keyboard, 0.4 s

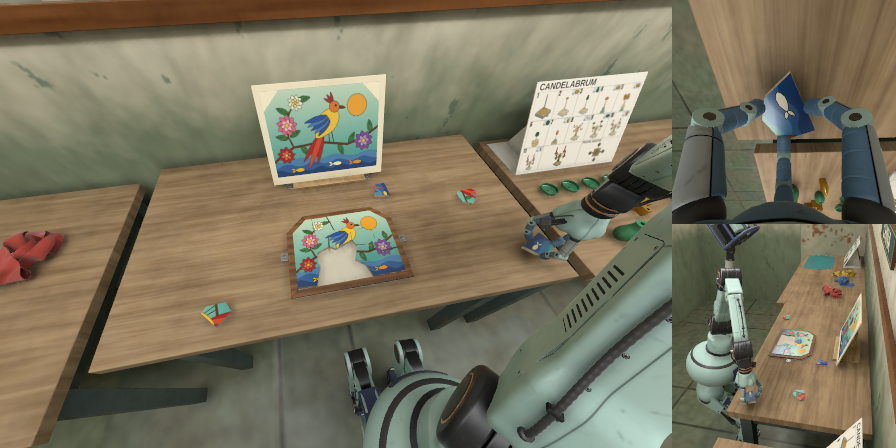R 541 525 303, 0 100 0, 36 0 93, 48, tips 0 -32 146, 28 17 146, -27 15 145. Base. Head -10 55. Camera 561, 0 82 57, 100 0 0

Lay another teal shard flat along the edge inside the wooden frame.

> a72 r10 s8 q22 l1 x15
